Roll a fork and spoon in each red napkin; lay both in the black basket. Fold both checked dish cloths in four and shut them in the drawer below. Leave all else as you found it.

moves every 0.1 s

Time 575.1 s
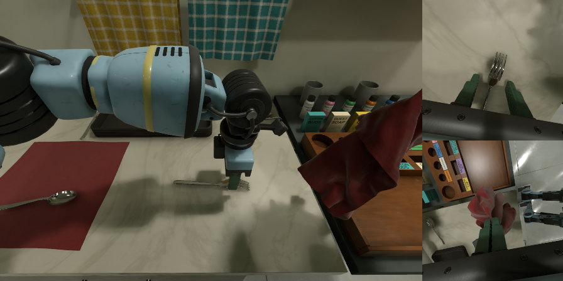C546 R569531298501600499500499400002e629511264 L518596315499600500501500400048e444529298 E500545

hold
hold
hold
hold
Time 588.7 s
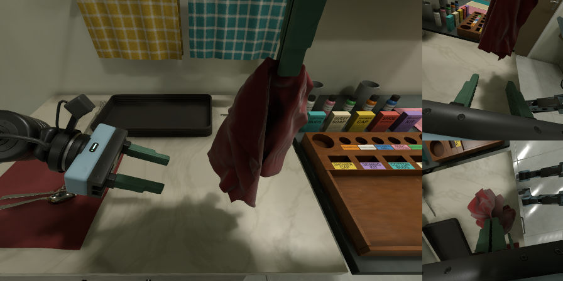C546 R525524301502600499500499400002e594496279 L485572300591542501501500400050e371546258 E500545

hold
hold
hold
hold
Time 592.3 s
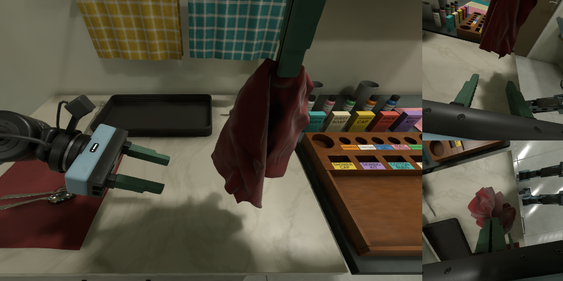C546 R525524301501600499500499400002e594496279 L485572300591542501501500400050e371547258 E500545

hold
hold
hold
hold
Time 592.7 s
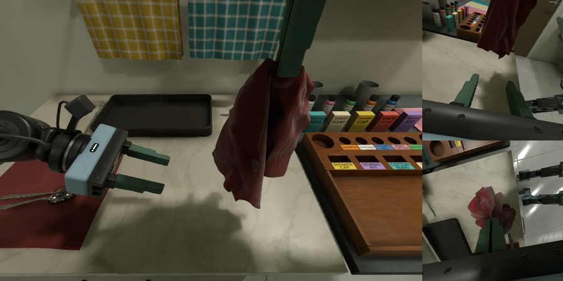C546 R525524301501600499500499400002e594496279 L485572300591542501501500400050e371547258 E500545

hold
hold
R500495500 L512505497500500497500
R500490500 L523510495500500494500
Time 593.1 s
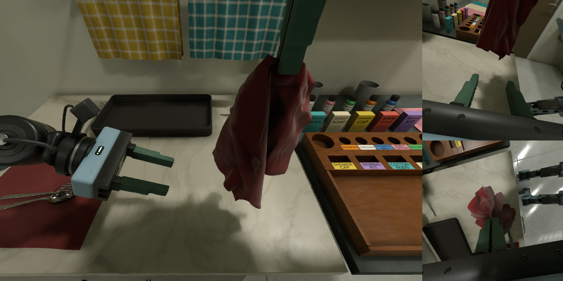C546 R525523301501600499500499400002e594496279 L489573300592539501501500400050e372547259 E500545

R500488500 L528513494500500492500e511511516
R500488500e496500502 L527513494500500492500e512514516
R500488500e495502504 L527512494500500492500
R500490501e495501503 L526511495500500493500
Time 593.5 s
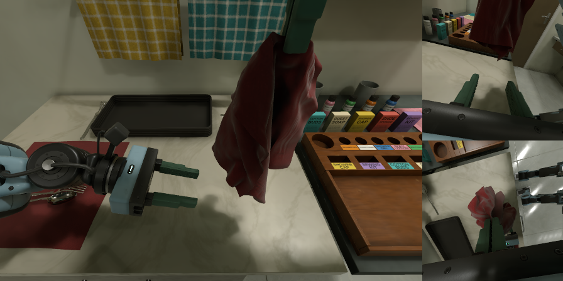C546 R525518301501600499500499400002e592495280 L501579297596528500501500400050e377554266 E500545

R500493500e496500501 L524508496500500495500
R500496500 L522504497500500496500
R500497500 L521501497500500497500
R500497500 L521501497500500497500
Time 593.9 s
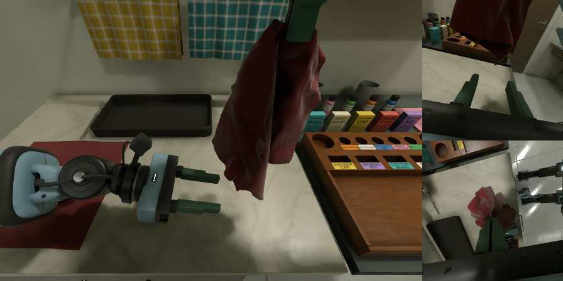C546 R525516301501600499500499400002e591495280 L511580296597522500500500400050e383558272 E500545

R500497500 L521501497500499497500
R500497500 L521502497500499497500
R500497500 L521501497500500497500
R500497500 L520501497500500498500
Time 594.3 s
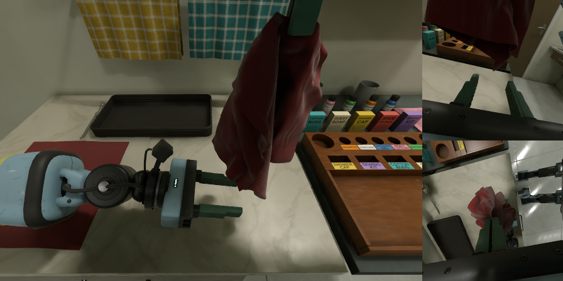C546 R525514301501600499500499400002e590494279 L520581294598518501501500400050e390559279 E500545

L513501498500500499500
hold
hold
hold
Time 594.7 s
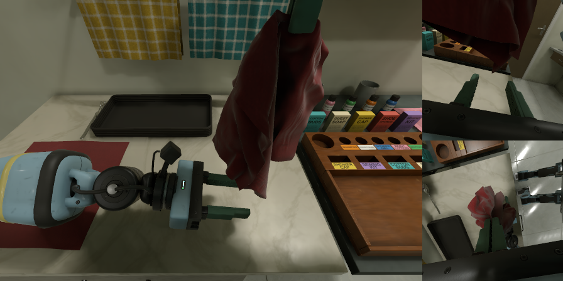C546 R525514301502600499500499400002e590494279 L522581294598518501501500400050e393559281 E500545

hold
hold
hold
hold
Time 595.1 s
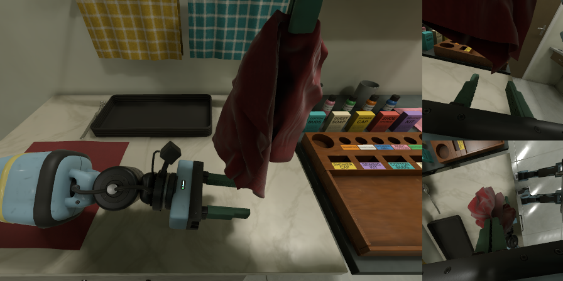C546 R525514301501600499500499400002e590494279 L522581294598518501501500400050e393559281 E500545

hold
hold
hold
L509500500
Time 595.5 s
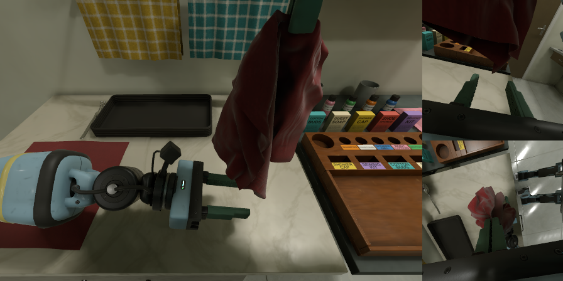C546 R525514301501600499500499400002e590494279 L523581294598518501501500400050e393559281 E500545

L519500500500500500496
L523499500
L522500500
L522500500
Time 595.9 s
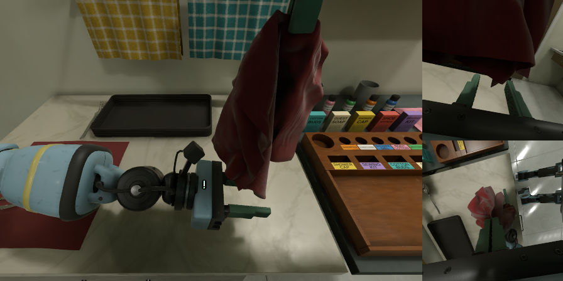C546 R525514301502600499500499400002e590494279 L532581294598517500500500400046e402554288 E500545

L521500500
L513500500
hold
hold
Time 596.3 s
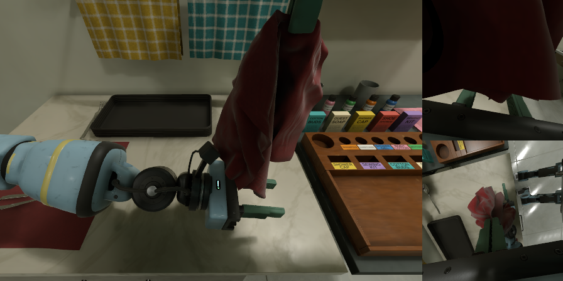C546 R525514301501600499500499400002e590494279 L537581294598517501501500400046e408552292 E500545

L499500500500500500460
L500500500500500500460
L500500500500500500461
hold
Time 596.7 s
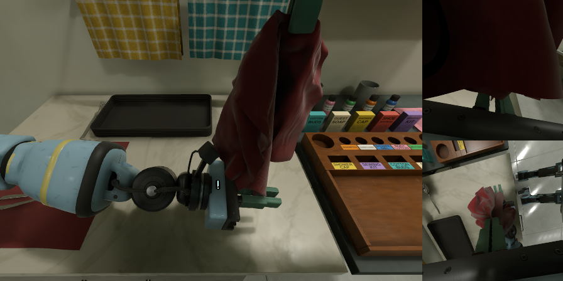C546 R525514301501600499500499400002e590494279 L537581294598517501501500400003e408552291 E500545

hold
hold
hold
hold
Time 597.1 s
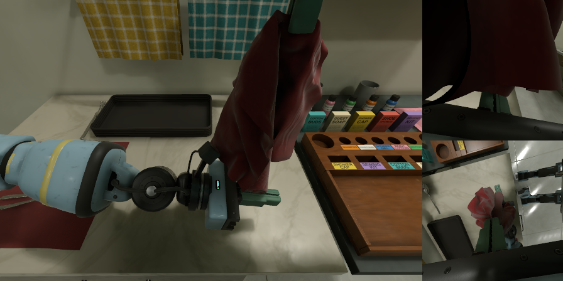C546 R525514301501600499500499400002e590494279 L537581294598517501501500400001e408552291 E500545

hold
hold
hold
hold
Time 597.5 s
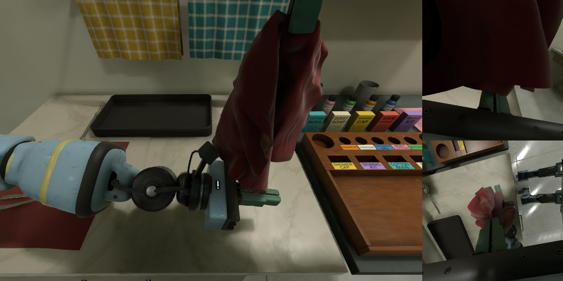C546 R525514301501600499500499400002e590494279 L537581294598517501501500400001e408552291 E500545

hold
hold
hold
hold
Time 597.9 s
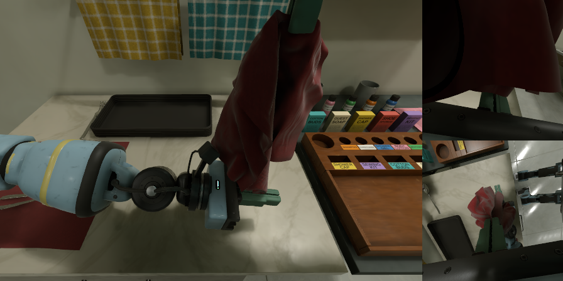C546 R525514301501600499500499400002e590494279 L537581294598517501501500400001e408552291 E500545

R502506500 L490497501500500504500
R505512500 L479495502500500509500
R506515500 L475494502500500511500
R506514500 L476495501500500510500
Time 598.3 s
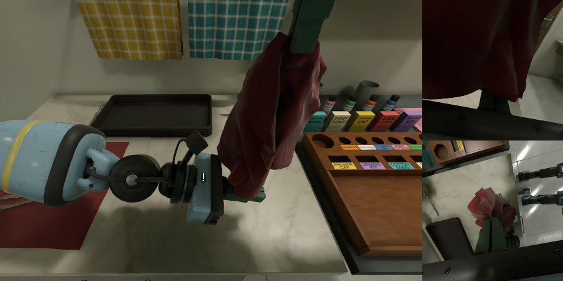C546 R527519301501600499500499400002e593497280 L528579294596529501501500400001e404539289 E500545

R506514501 L476495501500500510500
R506514501 L475494502500500511500
R506514501 L475494502500500511500
R506514500e509505500 L475494502500500511500
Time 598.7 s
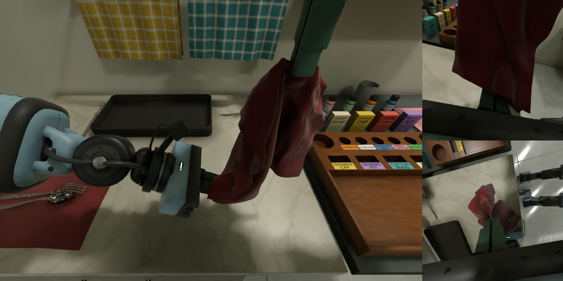C546 R530525301501600499500499400002e597500281 L517576295590544501501500400001e398524283 E500545

R504513501e508504499 L476490503500501513500
R502511501 L477486504500501514500
R501511502 L477484504500500515500
R501511502 L477484504500500515500e497471481
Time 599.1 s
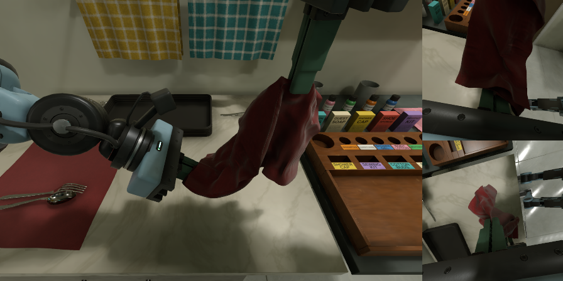C546 R531530302501600499500499400002e600502281 L507570297579561500501500400001e396509275 E500545

R502511502 L476484504500500515500e494482483
R502512502 L475484505500500515500e493490486
R501512502 L476484505500500515500e494494490
R501511502 L476483505500500515500e494498493
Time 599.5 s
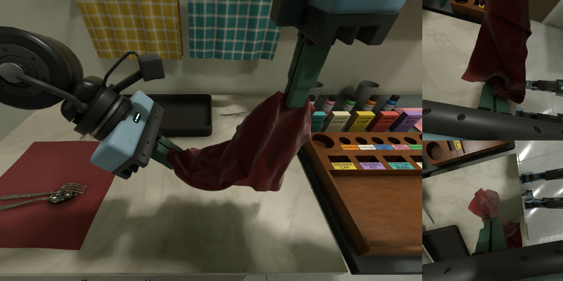C546 R532536303501600499500499400002e601505282 L496563299563577500501500400001e393504268 E500545

R501511502 L476483504500500515500e496500496
R501511502 L477482504500501515500e498501499
R501511502 L484478506500501514500e504498503
R501511502 L491474506500500512500e510498508
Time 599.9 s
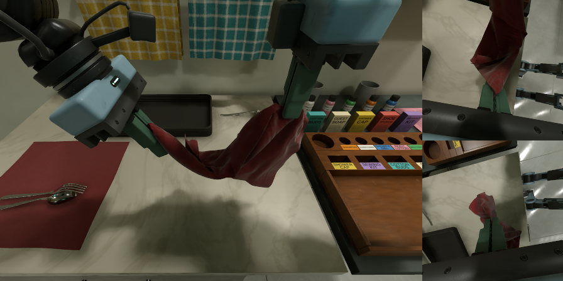C546 R532541304501600499500499400002e603507283 L488554301546589500501500400001e392504268 E500545

R501511502 L495472505500500512500e513497510
R500512502 L495472505500500512500e515497511
R500512502 L494472506500500512500e517497512
R500511502 L494472506500500511500e518497512
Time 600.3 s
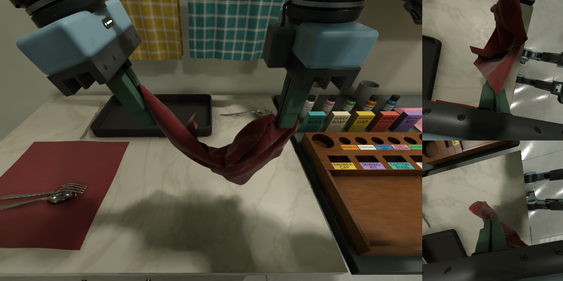C546 R532546305502600499500499400002e603510284 L485541304530596500501500400001e398502272 E500545

R500511502 L494472506500500511500e519497512
R500511502 L494472506500501512500e521497512
R500511502 L494472505500501512500e523494510
R501510502 L494473505500500511500
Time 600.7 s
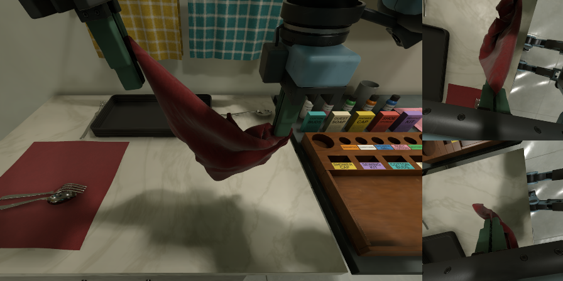C546 R532550305502600499500499400002e604512285 L482529306513599500500500400001e407501277 E500545

R501506502 L496483503500500507500
R500502501 L499494501
hold
hold
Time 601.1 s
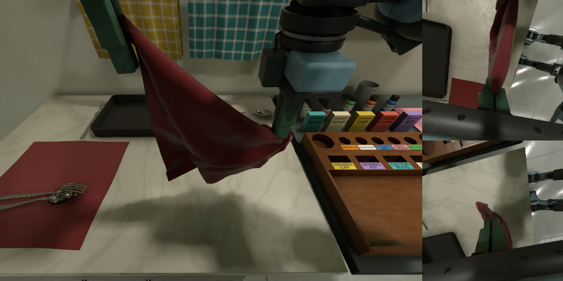C546 R532551306501600499500499400002e604513285 L482526306509600500500500400001e411498277 E500545

hold
hold
hold
hold
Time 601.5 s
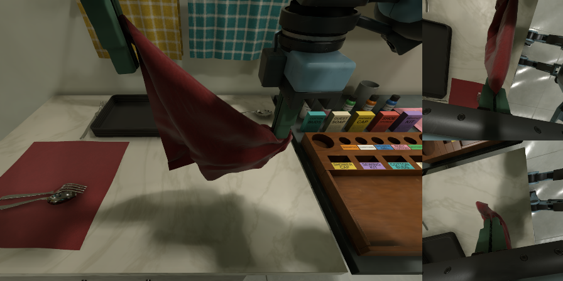C546 R532551306501600499500499400002e604513285 L482526306509600500500500400001e411498277 E500545

hold
hold
hold
hold
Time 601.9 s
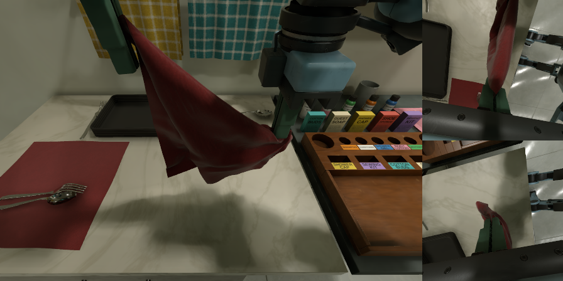C546 R532551306501600499500499400002e604513285 L482526306509600500500500400001e411498277 E500545

hold
hold
hold
hold
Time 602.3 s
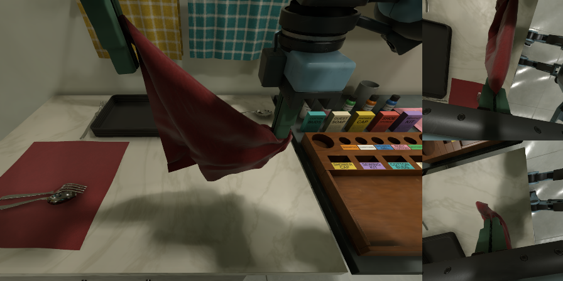C546 R532551306501600499500499400002e604513285 L482526306509600500500500400001e411498277 E500545

hold
hold
hold
hold
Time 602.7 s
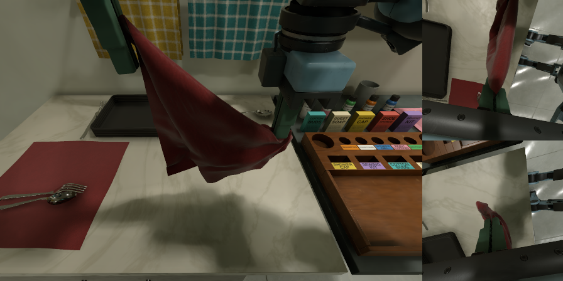C546 R532551306501600499500499400002e604513285 L482526306509600500500500400001e411498277 E500545

hold
R500500500500500500538
hold
hold
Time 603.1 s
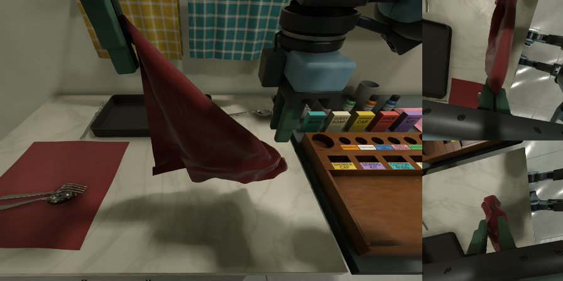C546 R532551306501600499500499400026e604513285 L482526306509600500500500400001e411498277 E500545

hold
hold
hold
R500501500500500501503
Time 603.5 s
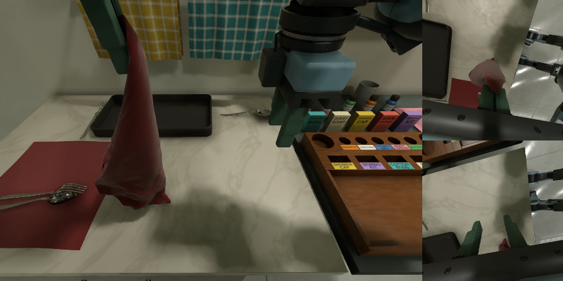C546 R532551306501600499500499400040e604513285 L482526306509600500500500400001e411498277 E500545

R505502500500500504500 L500497501500500501500
R510503500500500509504 L501494501500500503500
R513503499500500511500 L502493501500500504500
R513503499500500512503 L502493502500500505500
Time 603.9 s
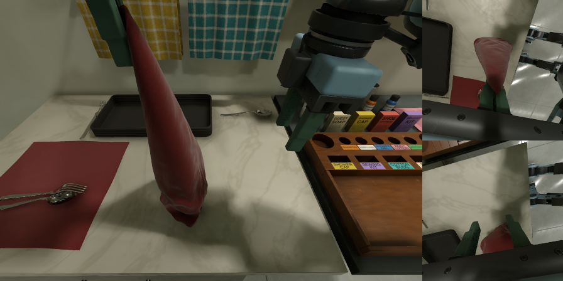C546 R536553306488599499500499400050e612517282 L482524307505600499500499400001e413496277 E500545

R512504500500500512500 L501492502501500504500
R511504500500500511500 L501492502501500504500
R504508500500500513500 L501493501
R495514501500500515500e519518489 L502495501
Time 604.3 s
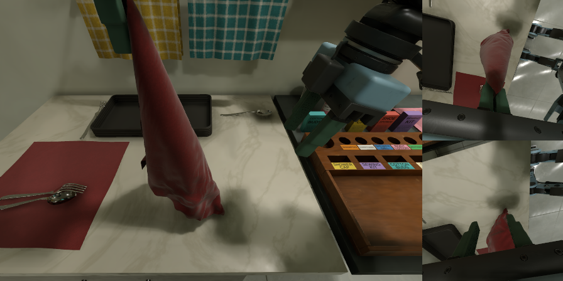C546 R539556306469595500500500400050e623525277 L482521308500600500501500400001e417494277 E500545

R491518502500500515500 L502495501
R491518502500500515500 L502495501
R491517501500500515500 L503495501
R491516501500500516500 L503495501
